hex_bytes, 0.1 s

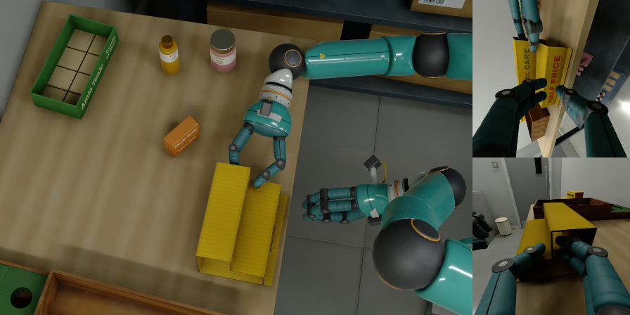R 23 1290 564, -31 21 -93, -95 -2 31, 15, tips 0 -17 145, 12 14 146, -12 15 147. L 139 1285 491, -87 49 0, 49 87 -2, 13, tips 0 15 146, 12 -15 147, -12 -14 146. Base. Camera 2180, 0 91 42, 100 0 0

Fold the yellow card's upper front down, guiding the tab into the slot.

7FA80A7A2800800800BCF800800800800800800800800800800800800800800800E79800800800800800800800800800800800800
